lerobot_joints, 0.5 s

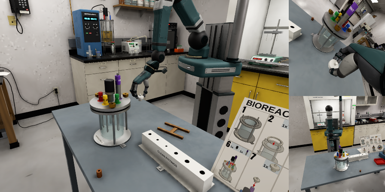R joints -14 32 144 -34 0, 433 107 149, 1 0 -100, 97 24 1, 30, tips 15 24 124, 24 69 125, 5 68 125. Torso joints 738. Base. Camera 612 978 478, -21 -91 -35, -97 22 1
{"j1.pos": -13.8, "j2.pos": 32.4, "j3.pos": 144.0, "j4.pos": -34.0, "j5.pos": -0.3, "grip.pos": 31, "thumb_x.pos": 15.2, "thumb_y.pos": 23.7, "thumb_z.pos": 123.9, "index_x.pos": 24.2, "index_y.pos": 69.3, "index_z.pos": 125.0, "middle_x.pos": 5.4, "middle_y.pos": 68.3, "middle_z.pos": 124.8, "t1.pos": 737.6, "forward.pos": 0.0, "left.pos": 0.0, "turn_left.pos": 0.0}

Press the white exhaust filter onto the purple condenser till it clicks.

{"j1.pos": -17.3, "j2.pos": 15.1, "j3.pos": 137.4, "j4.pos": -9.3, "j5.pos": -0.2, "grip.pos": 16, "thumb_x.pos": 17.2, "thumb_y.pos": 49.7, "thumb_z.pos": 115.9, "index_x.pos": 22.2, "index_y.pos": 55.3, "index_z.pos": 122.0, "middle_x.pos": 5.4, "middle_y.pos": 56.3, "middle_z.pos": 120.8, "t1.pos": 737.6, "forward.pos": 0.0, "left.pos": 0.0, "turn_left.pos": 0.0}
